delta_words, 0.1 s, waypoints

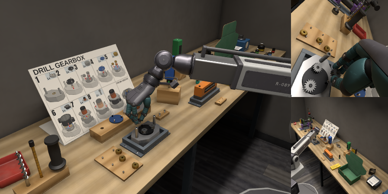R -31 486 729, -5 100 0, -82 -4 -57, 12, tips 15 35 122, 24 62 123, 6 61 123, -8 29 64, -17 31 56. Base. Camera 575, 0 48 88, 100 1 0

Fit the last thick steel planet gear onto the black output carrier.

R right 12 down 5 away 7 ccw 2 close 12t501513495i499494499m500492497r500500498l501500501
